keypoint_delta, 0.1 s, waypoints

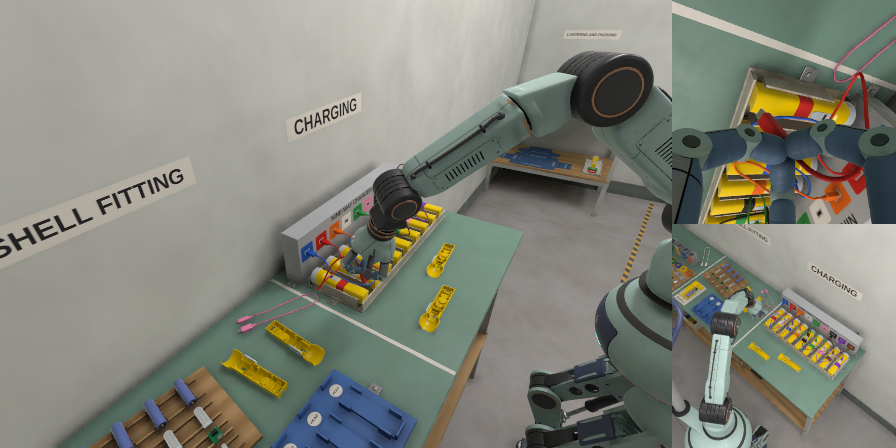R 40 537 640, -24 93 27, -68 -36 64, 1, tips 0 -6 131, 9 4 132, -8 4 132. Base. Camera 679, -2 53 85, 100 4 0

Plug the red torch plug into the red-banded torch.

R493512523458479530465476520t500507495i487494490m514493489 B500500500
